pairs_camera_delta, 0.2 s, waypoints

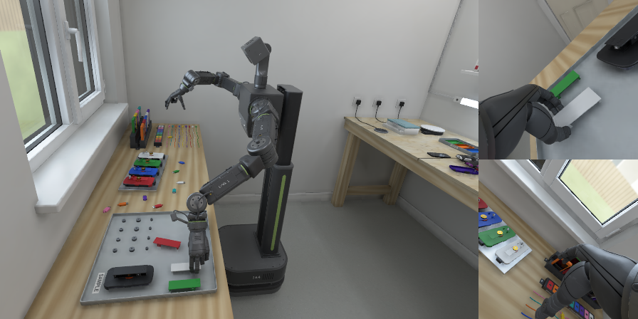R -376 -305 1658, -8 90 42, -98 0 -19, 81, tips 13 -11 103, 20 90 104, 5 89 105, -8 34 55, -18 33 50. L -148 345 915, -8 91 42, -19 -42 89, 27, tips 12 -19 104, 20 -58 105, 5 -59 105, -9 -33 54, -18 -33 49. Base. Camera 1525, 8 -91 -42

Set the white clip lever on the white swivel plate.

R: position x=+0 y=+0 z=+0 grip=-1 thumb thumb_x=+0 thumb_y=+0 thumb_z=+0 middle middle_x=+0 middle_y=+0 middle_z=+0 ring ring_x=+0 ring_y=+0 ring_z=-1 little little_x=+0 little_y=+0 little_z=-1 | L: position x=+0 y=-1 z=+0 grip=-15 thumb thumb_x=+2 thumb_y=-17 thumb_z=-5 index index_x=-1 index_y=+10 index_z=-3 middle middle_x=+0 middle_y=+7 middle_z=-3 ring ring_x=+0 ring_y=+0 ring_z=-2 little little_x=+1 little_y=+0 little_z=-1 | base forward=+0 left=+0 turn_left=+0.0
